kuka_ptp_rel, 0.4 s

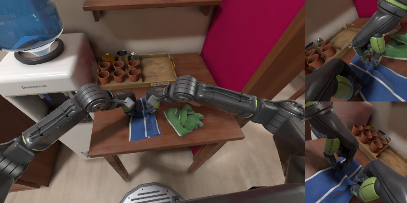R joints 53 40 -67 118 45 -66 51, 438 -51 36, -10 20 -98, 91 42 0, 0, tips 16 40 123, 16 53 124, 6 45 63, -10 43 56, -22 42 51. L joints 43 31 -55 116 42 -75 43, 435 23 37, -11 -19 -97, -89 45 2, 0, tips 17 -41 122, 18 -55 124, 7 -45 63, -10 -43 56, -22 -42 51. Torso joints 372. Base. Head -8 52. Camera 97 -11 534, 61 -9 -79, -14 -99 0

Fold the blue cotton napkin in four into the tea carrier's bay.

R: PTP_REL {A1 3.41, A2 1.90, A3 3.06, A4 2.55, A5 3.32, A6 -2.68, A7 -0.33}
L: PTP_REL {A1 4.20, A2 -2.44, A3 1.53, A4 1.06, A5 0.58, A6 -4.12, A7 1.81}
